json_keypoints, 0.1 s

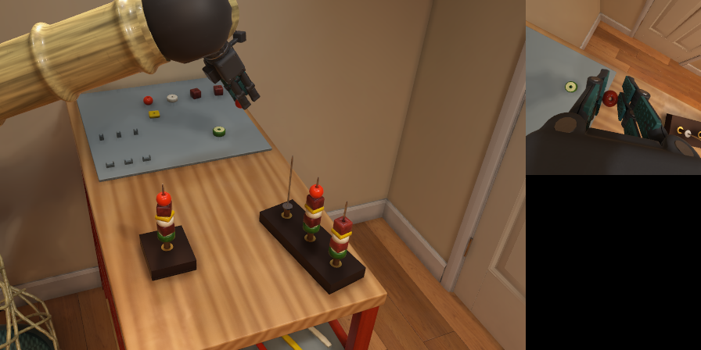R 796 21 178, 51 7 -86, 14 -99 0, 25. Base. Camera 305 -1060 803, 37 72 -59, 90 -42 5
{"arm": {"points": [734.4, 12.5, 280.5, 792.5, 43.9, 177.7, 799.0, -1.1, 177.7]}, "base": [0.0, 0.0, 0.000]}

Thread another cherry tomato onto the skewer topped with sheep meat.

{"arm": {"points": [736.4, -39.0, 294.1, 794.4, -9.0, 191.1, 800.6, -52.4, 191.2]}}
